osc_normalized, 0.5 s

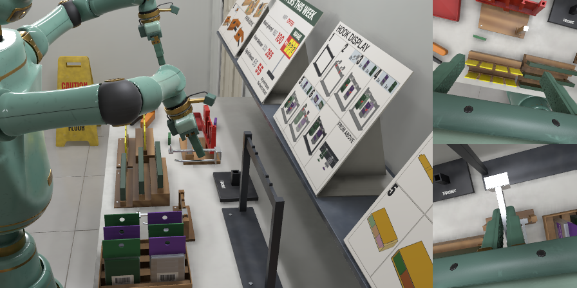R 550 -55 237, 41 0 -91, 0 -100 0, 7. L 467 402 363, 26 0 -97, 0 -100 0, 110. Base. Camera 398 -1288 856, 14 89 -43, 99 -14 4

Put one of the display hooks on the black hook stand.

[0.266, -0.140, 0.262, 0.000, 0.006, 0.002, 1.00, 0.000, 0.000, 0.000, 0.000, 0.000, 0.000, -1.00, 0.000, 0.000, 0.000]
